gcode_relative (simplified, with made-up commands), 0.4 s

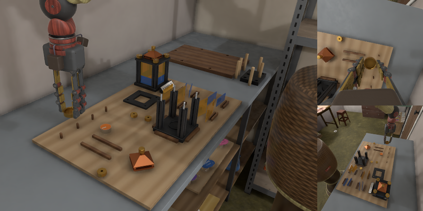R 605 519 138, 0 1 -100, 92 39 1, 41. Camera -21 871 546, 56 -66 -50, -74 -67 5

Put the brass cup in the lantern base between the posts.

G91 G1 X-47.4 Y-76.0 Z26.5 A-0.3 B0.0 C-4.1 S35.3
